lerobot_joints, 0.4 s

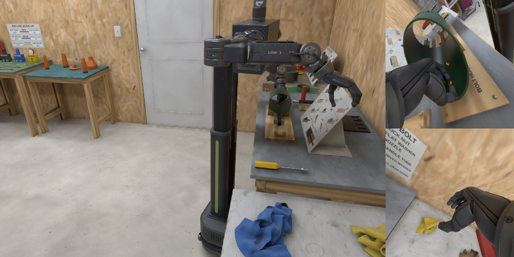R joints 68 101 -68 119 73 -43 28, 459 -436 1252, 21 0 -98, 98 1 21, 45, tips 12 11 105, 18 67 105, 3 68 105, -11 68 102, -23 70 92. L joints -65 34 29 118 87 -60 -94, 131 344 938, 0 0 -100, -38 93 0, 8, tips 14 -25 91, 15 -54 92, 5 -36 61, -8 -34 55, -18 -33 50. Torso joints 926. Base. Camera 409 -1439 1595, -41 80 -43, 90 44 -3
{"right_j1.pos": 68.5, "right_j2.pos": 101.1, "right_j3.pos": -67.9, "right_j4.pos": 119.3, "right_j5.pos": 73.3, "right_j6.pos": -43.2, "right_j7.pos": 27.8, "right_grip.pos": 55, "right_thumb_x.pos": 12.4, "right_thumb_y.pos": 10.6, "right_thumb_z.pos": 104.7, "right_index_x.pos": 17.7, "right_index_y.pos": 67.5, "right_index_z.pos": 105.5, "right_middle_x.pos": 3.0, "right_middle_y.pos": 68.2, "right_middle_z.pos": 105.3, "right_ring_x.pos": -10.6, "right_ring_y.pos": 68.5, "right_ring_z.pos": 102.3, "right_little_x.pos": -23.4, "right_little_y.pos": 69.7, "right_little_z.pos": 91.7, "left_j1.pos": -65.2, "left_j2.pos": 33.6, "left_j3.pos": 29.0, "left_j4.pos": 118.4, "left_j5.pos": 87.3, "left_j6.pos": -60.1, "left_j7.pos": -93.8, "left_grip.pos": 10, "left_thumb_x.pos": 14.4, "left_thumb_y.pos": -25.0, "left_thumb_z.pos": 90.7, "left_index_x.pos": 14.7, "left_index_y.pos": -54.2, "left_index_z.pos": 92.2, "left_middle_x.pos": 5.2, "left_middle_y.pos": -36.3, "left_middle_z.pos": 61.4, "left_ring_x.pos": -8.3, "left_ring_y.pos": -34.0, "left_ring_z.pos": 54.9, "left_little_x.pos": -18.2, "left_little_y.pos": -32.7, "left_little_z.pos": 50.0, "t1.pos": 926.0, "forward.pos": 0.0, "left.pos": 0.0, "turn_left.pos": 0.0}

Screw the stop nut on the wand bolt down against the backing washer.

{"right_j1.pos": 68.5, "right_j2.pos": 101.0, "right_j3.pos": -67.8, "right_j4.pos": 119.5, "right_j5.pos": 73.0, "right_j6.pos": -43.4, "right_j7.pos": 28.1, "right_grip.pos": 55, "right_thumb_x.pos": 12.4, "right_thumb_y.pos": 10.7, "right_thumb_z.pos": 104.7, "right_index_x.pos": 17.7, "right_index_y.pos": 67.4, "right_index_z.pos": 105.5, "right_middle_x.pos": 3.0, "right_middle_y.pos": 68.0, "right_middle_z.pos": 105.3, "right_ring_x.pos": -10.6, "right_ring_y.pos": 68.3, "right_ring_z.pos": 102.3, "right_little_x.pos": -23.4, "right_little_y.pos": 69.8, "right_little_z.pos": 91.7, "left_j1.pos": -61.8, "left_j2.pos": 11.1, "left_j3.pos": 36.2, "left_j4.pos": 122.3, "left_j5.pos": 76.6, "left_j6.pos": -57.6, "left_j7.pos": -76.0, "left_grip.pos": 1, "left_thumb_x.pos": 14.4, "left_thumb_y.pos": -29.0, "left_thumb_z.pos": 90.7, "left_index_x.pos": 15.6, "left_index_y.pos": -49.2, "left_index_z.pos": 92.3, "left_middle_x.pos": 5.2, "left_middle_y.pos": -36.3, "left_middle_z.pos": 61.4, "left_ring_x.pos": -8.3, "left_ring_y.pos": -34.1, "left_ring_z.pos": 55.1, "left_little_x.pos": -18.0, "left_little_y.pos": -32.8, "left_little_z.pos": 50.2, "t1.pos": 926.0, "forward.pos": 0.1, "left.pos": 0.0, "turn_left.pos": 0.0}
